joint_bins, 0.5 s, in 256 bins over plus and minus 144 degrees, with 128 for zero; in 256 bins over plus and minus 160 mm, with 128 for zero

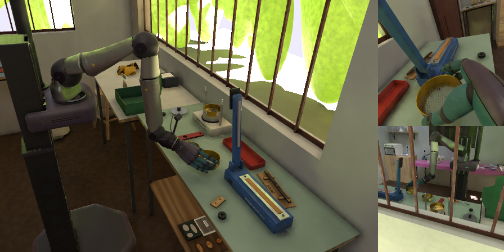R joints 36 68 -3 106 7 -62 64, 526 -349 83, 83 -7 -56, 0 -99 12, 96, tips 19 -9 124, 22 108 123, 4 101 124, -13 98 122, -29 111 97. Torso joints 775. Base. Camera -1 -1207 803, 39 77 -50, 90 -43 3

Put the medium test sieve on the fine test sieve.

125 125 130 131 132 128 126 219 128 128 128 128 128 128 128 128 128 128 128 128 128 128 128 128 128 128 128
